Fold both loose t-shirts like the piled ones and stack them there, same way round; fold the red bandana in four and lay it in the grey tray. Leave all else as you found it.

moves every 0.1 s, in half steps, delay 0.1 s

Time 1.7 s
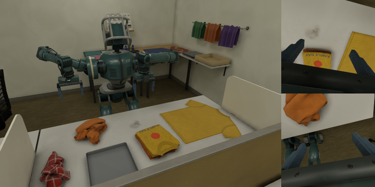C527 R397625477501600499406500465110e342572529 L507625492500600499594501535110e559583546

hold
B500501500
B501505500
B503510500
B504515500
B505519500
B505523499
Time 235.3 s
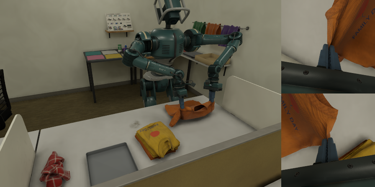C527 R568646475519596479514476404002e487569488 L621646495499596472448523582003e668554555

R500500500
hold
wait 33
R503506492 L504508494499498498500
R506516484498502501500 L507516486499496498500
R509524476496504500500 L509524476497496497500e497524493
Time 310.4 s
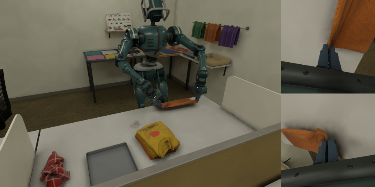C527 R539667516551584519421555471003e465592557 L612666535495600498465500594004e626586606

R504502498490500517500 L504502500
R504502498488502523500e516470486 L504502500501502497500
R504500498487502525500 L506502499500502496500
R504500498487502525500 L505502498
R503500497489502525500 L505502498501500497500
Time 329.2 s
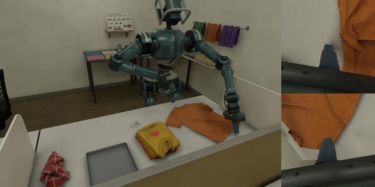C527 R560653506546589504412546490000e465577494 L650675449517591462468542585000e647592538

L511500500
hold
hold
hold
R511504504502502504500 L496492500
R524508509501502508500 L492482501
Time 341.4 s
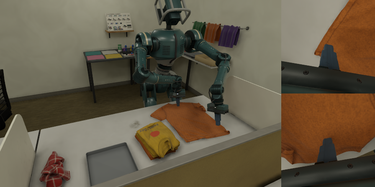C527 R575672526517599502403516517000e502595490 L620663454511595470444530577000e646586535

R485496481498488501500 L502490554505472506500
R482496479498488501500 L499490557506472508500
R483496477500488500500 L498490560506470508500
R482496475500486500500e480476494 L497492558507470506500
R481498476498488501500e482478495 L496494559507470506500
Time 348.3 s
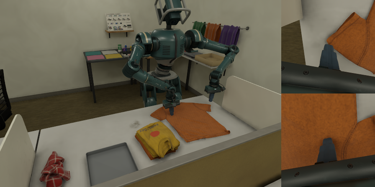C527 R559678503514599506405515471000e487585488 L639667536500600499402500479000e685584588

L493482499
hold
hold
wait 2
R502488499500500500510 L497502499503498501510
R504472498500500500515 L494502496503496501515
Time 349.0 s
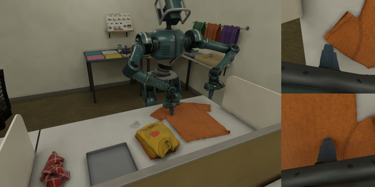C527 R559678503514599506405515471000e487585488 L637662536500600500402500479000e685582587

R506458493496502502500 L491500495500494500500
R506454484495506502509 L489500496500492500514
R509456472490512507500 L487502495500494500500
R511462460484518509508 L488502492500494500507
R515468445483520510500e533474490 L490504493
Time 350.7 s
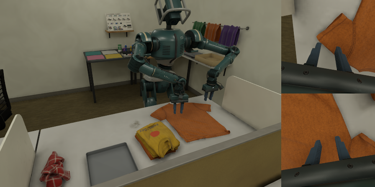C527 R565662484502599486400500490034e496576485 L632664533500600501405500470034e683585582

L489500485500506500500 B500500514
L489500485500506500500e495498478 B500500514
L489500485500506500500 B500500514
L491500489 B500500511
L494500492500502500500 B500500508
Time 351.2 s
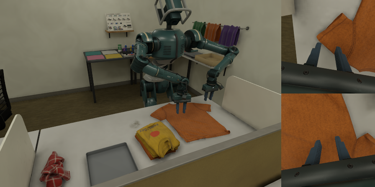C527 R570662485502599486401500485034e501576482 L632664533500600501405500470034e682585583

hold
hold
L500500500
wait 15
R503500501 L503500501
R505500502 L505500502 B500497500
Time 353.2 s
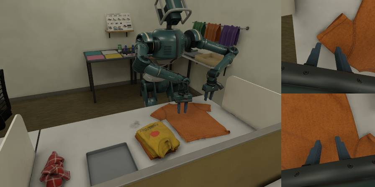C527 R572662485503599486401500484034e503576481 L632664533500600501405500470034e682585584

R511500504 L511500504 B500494500
R514500507 L513500505 B500492500
R518500507 L518500507 B500490500
R524500509 L522500510 B499488500
R526500510 L525500511 B499486500
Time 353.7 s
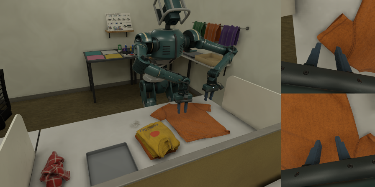C527 R572662485502599486401500484034e503577480 L633664533500600501405500470034e680585585

R525500511 L526500510 B500485500
R526500510 L529500511 B500485500
R528500509 L529500511 B500485500
R529500511 L527500512 B499485500
R525500511 L525500511 B499486500
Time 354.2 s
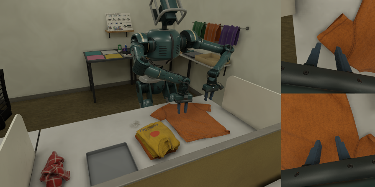C527 R572662485502599487401500484034e502578478 L632664533500600501405500470034e675583589

R522500510 L521500508 B500488500
R519500509e523496503 L518500507 B500490500
R516500506 L516500506 B500492500
R511500504 L511500506 B500494500
R505500502 L505500502 B500497500
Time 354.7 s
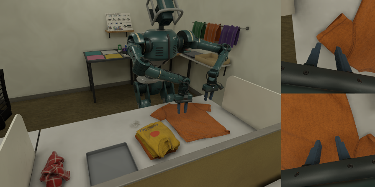C527 R572662485502599487401500484034e503578476 L632664533500600501405500470034e670581591

hold
hold
hold
L500500500
hold
hold
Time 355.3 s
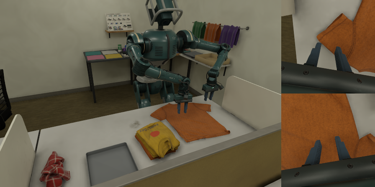C527 R572662485503599487401500484034e503579476 L632664533500600501405500470034e669581591

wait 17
R500498500e497504499 L500498500e501506502
Re497506497 Le502510504
Re497508497 Le502514505
Re497510497 Le502514505
Re497512497 Le502518505
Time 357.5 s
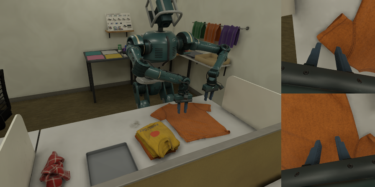C527 R572661485503599487401501484034e502580476 L632664533500600501405500470034e669583592

Re495514498 Le503520507
Re495516498 Le502522505
Re495516498 Le503524507
Re495518498 Le501528508
Re495516498 Le501524506
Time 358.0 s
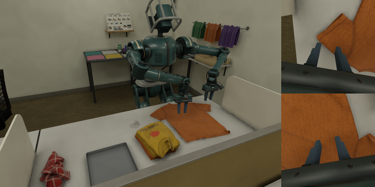C527 R572661485503599487401500484034e501584475 L632664533500600501405500470034e670588594

Re497514499 L500500500e502522504
Re497518497 Le502526504
Re495522498 Le502530505
Re496522500 Le502532505
R500500500e496522500 Le502532504
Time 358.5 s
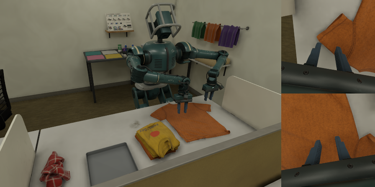C527 R572661485503599487401501484034e499589474 L632664533500600501405500470034e671595596

Re496522500 Le502532504
Re496522502 Le501532502
R500500500e496522502 Le501534502
Re498520501 L502502499e500530500
Re498516501 Le500524500
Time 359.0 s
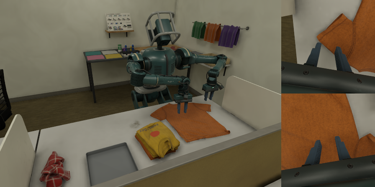C527 R572661485503599487401501484034e498594475 L632664533500600501405500470034e671604597

Re498512501 Le500518500
R500504500e498512501 Le499516498
Re501510502 Le499512498
hold
L500502500
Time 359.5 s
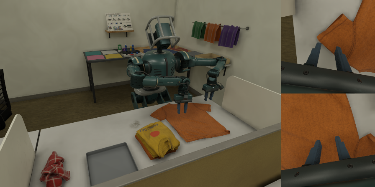C527 R572662485503599487401501484034e498598475 L632664533500600501405500470034e671609597

hold
hold
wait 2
L499500498 B500500501
L498500495500502500500 B500500503
L496500491 B500500505
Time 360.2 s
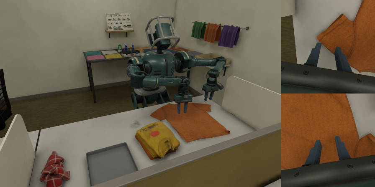C527 R572662485503599487401501484034e498598475 L632664533500600501405500470034e671609597

L494500487500504500500 B500500508
L491500484500504500500 B499500511
L489500481500506500500 B499500514
L488500477500506500500 B499500516
L489502474500506500500 B499500518
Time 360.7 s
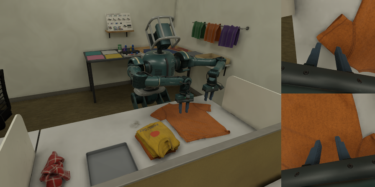C527 R575662487503599487402501480034e501598474 L632664533500600501405500470034e670609597

L485502472500508500500 B499500520
L484500470500510500500 B499500521
L484500468500510500500 B499500522
L484500468500508500500 B499500523
L484500468500508500500 B499500523
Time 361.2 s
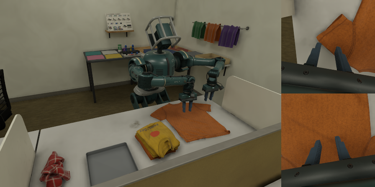C527 R581662490504599487403501474034e510598472 L632664533500600501405500470034e669610598

L484500468500510500500 B499500523
L483500466498510501500 B499500524
L484500468498510501500 B499500523
L484502470500508500500 B499500522
L485502472500508500500 B499500520
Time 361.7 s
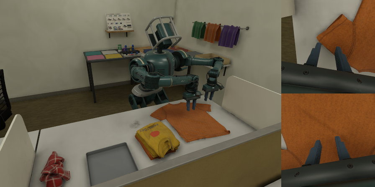C527 R590662495505599487406500465034e519598471 L632664533499600501405500470034e666610599

L486500473500508500500 B499500519
L487500475499506498500 B499500517
L488500479499506498500 B499500515
L493500484500504500500 B499500513
L494500485500504500500 B500500511
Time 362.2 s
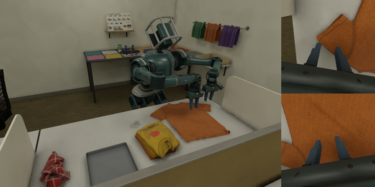C527 R595662499506599488409501459034e527598470 L632664533500600501405500470034e664611600

L495500489 B500500508
L497500493500502500500 B500500504
hold
hold
hold
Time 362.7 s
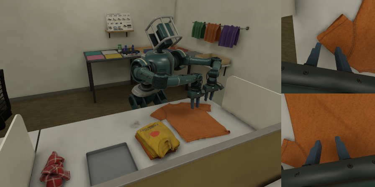C527 R598662501506599488410501456034e530598470 L632664533500600501405500470034e663611601

R508500488500502500500 L500500500
R518500472
R528500459498504501500
R534500452497506499500 L499502498
R538500448497506499500
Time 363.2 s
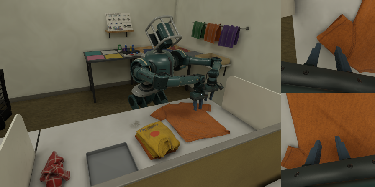C527 R602662495506599487409500459034e531599471 L632664533500600501405500470034e663611601

R539500450499506498500 L497502499
R538500452497506499500
R539500454497506499500e523500512 L497504499
R539502454497506499500e528502514
R540500456497506499500e529502516 L497504499498502501500
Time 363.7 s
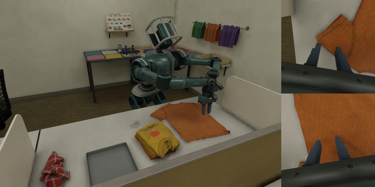C527 R612662482506599486407500464034e535600473 L632665532500600501405500470034e663611600

R539502459497506499500 L497504499
R539502459497506499500 L497504499
R539502461499506498500 L497504499
R540504462499506498500 L497504499
R539512465 L497506499
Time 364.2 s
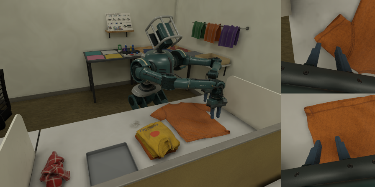C527 R621662471505599484405500469034e544602478 L631666532500600500404500470034e663611600

R541522469 L497508497
R534526474 L495508498
R525522482 L496506500
R513512490 L497504499
hold
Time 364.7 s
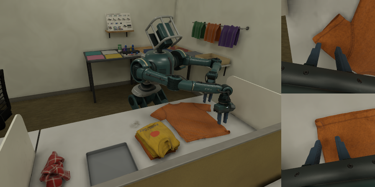C527 R631668464505599484404500470034e554607486 L630667532500600500404500470034e663612600

hold
hold
R500506500 L501506502
R499512498 L501512502
R499520498 L503520503
R500524496 L503526503
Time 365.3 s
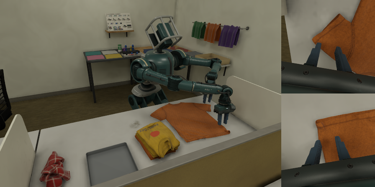C527 R631669464505599484404500470034e555608487 L630669532500600500404500470034e663613600

R500526496498498501500 L504528505
R498524496 L504526505
R499520498499500498500 L503522503
R499516498 L503516501
L502510499
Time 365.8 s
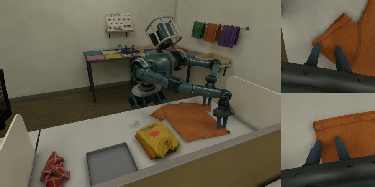C527 R631675463505598483405500470034e555612487 L631675533500600500404500470034e662616601

hold
L500500500
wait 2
R500502500 L500502500
R501506497 L500506500
R501508497 L500508500
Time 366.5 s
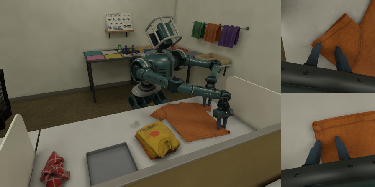C527 R631677463506598483405500470034e555612487 L631677533500600500404500470034e662616601

R502508499 L500508500
R500506500 L500508500
R500508500
L500506500500498500500
hold
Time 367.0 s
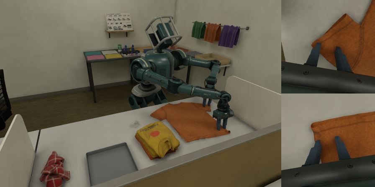C527 R631678462506598483405500470034e555613487 L631678533500600500405500470034e662617601

R502508499 L500508500500500500500
R500508500501500502495 L500508500500500500494
L498506501
R497508497500500500493 L496506502501500502496
R495508498 L496508500
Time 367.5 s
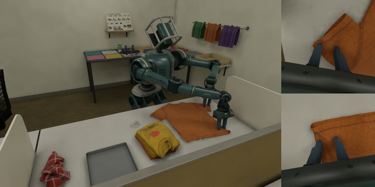C527 R631678462506598483405500470029e555613488 L631678533501600499405500470028e662617601

R494508496499500503497 L496506500502500499496
R494508496499500503500 L496506500
R492508497501500502496 L496508500501500502496
L493506499501500502500
R494508496500500500496 L493506499501500502496
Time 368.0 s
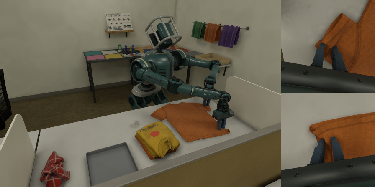C527 R630678462506598483405500470018e554613486 L630678532501600500405500470018e662617600

R494508496
R492508497501500502496 L496508500500500500496
R492508497 L493508499
R495508498501500502497 L493506499503500501497
R494508496
